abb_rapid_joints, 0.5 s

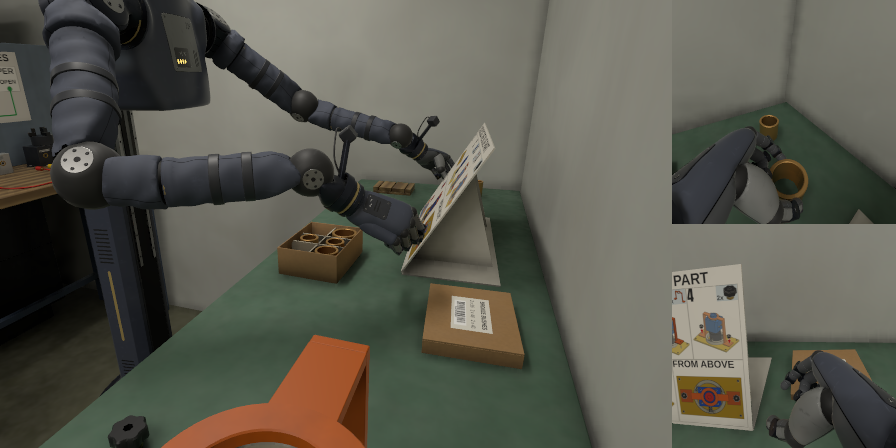R joints 21 38 -28 88 46 -38 52, 621 -221 110, 21 64 -74, 95 -31 -1, 22, tips 16 21 124, 15 73 125, 6 43 74, -10 41 65, -22 39 59. L joints 47 25 -45 46 4 -37 113, 774 342 81, 59 -31 -75, -46 -89 0, 32, tips 14 -14 124, 15 -79 125, 6 -44 65, -10 -41 58, -21 -40 52. Torso joints 777. Base. Camera 620 -928 385, -16 93 -34, 99 17 -1
T_ROB_R: MoveAbsJ [20.7,37.7,-27.7,88.3,46.0,-38.1,51.6], vmax, fine, tool0;
T_ROB_R: g_MoveTo 22.2;
T_ROB_R: Set_thumb [15.5,21.0,124.3];
T_ROB_R: Set_index [15.4,73.4,125.3];
T_ROB_R: Set_middle [6.2,43.1,74.2];
T_ROB_R: Set_ring [-9.7,40.7,65.4];
T_ROB_R: Set_little [-21.6,39.5,59.2];
T_ROB_L: MoveAbsJ [46.7,24.9,-45.1,45.6,4.3,-36.5,112.6], vmax, fine, tool0;
T_ROB_L: g_MoveTo 32.2;
T_ROB_L: Set_thumb [14.3,-14.1,124.3];
T_ROB_L: Set_index [14.8,-79.0,125.3];
T_ROB_L: Set_middle [6.3,-43.7,65.5];
T_ROB_L: Set_ring [-9.6,-40.6,57.8];
T_ROB_L: Set_little [-21.2,-40.1,52.4];
Set_torso [776.5];
Set_base [0.0,0.0,0.0];

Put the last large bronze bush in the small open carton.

T_ROB_R: MoveAbsJ [20.6,37.8,-27.6,88.5,46.0,-38.1,51.6], vmax, fine, tool0;
T_ROB_R: g_MoveTo 22.9;
T_ROB_R: Set_thumb [15.3,21.5,124.3];
T_ROB_R: Set_index [15.3,73.2,125.3];
T_ROB_R: Set_middle [6.2,43.2,74.3];
T_ROB_R: Set_ring [-9.7,40.7,65.5];
T_ROB_R: Set_little [-21.4,39.5,59.3];
T_ROB_L: MoveAbsJ [45.4,38.1,-45.1,78.0,14.3,-56.8,109.2], vmax, fine, tool0;
T_ROB_L: g_MoveTo 17.1;
T_ROB_L: Set_thumb [17.3,-35.1,120.3];
T_ROB_L: Set_index [16.8,-57.5,121.3];
T_ROB_L: Set_middle [6.3,-44.7,62.8];
T_ROB_L: Set_ring [-10.6,-41.7,56.4];
T_ROB_L: Set_little [-21.1,-40.7,51.1];
